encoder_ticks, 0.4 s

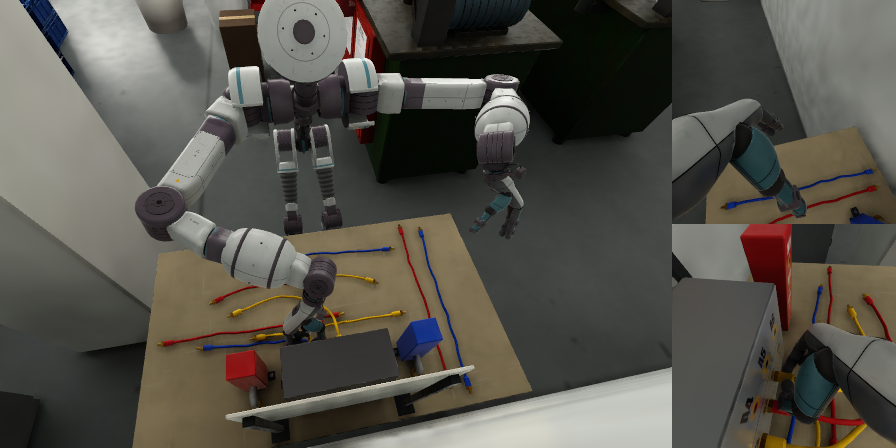R joints 121 31 -101 97 -118 89 -2, 836 -100 67, 50 28 -82, -9 -92 -37, 1, tips 21 42 132, 27 71 135, 9 56 79. L joints 127 82 -80 120 -107 94 -41, 659 472 282, 48 -37 -79, 0 -91 42, 119, tips 21 14 152, 30 -130 154, 6 -130 154. Torso joints 389. Base. Camera 1073 -98 1069, -54 13 -83, 19 98 3
3427,2403,894,3150,710,3066,2024,1,21,42,132,27,71,135,9,56,79,3493,2986,1137,3408,830,3115,1584,119,21,14,152,30,-130,154,6,-130,154,389,0,0,2048

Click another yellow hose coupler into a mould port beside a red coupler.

3427,2404,894,3153,710,3066,2024,0,27,61,123,31,53,125,9,56,78,3493,2986,1137,3407,830,3115,1583,119,21,14,152,30,-130,154,6,-130,154,389,0,0,2048
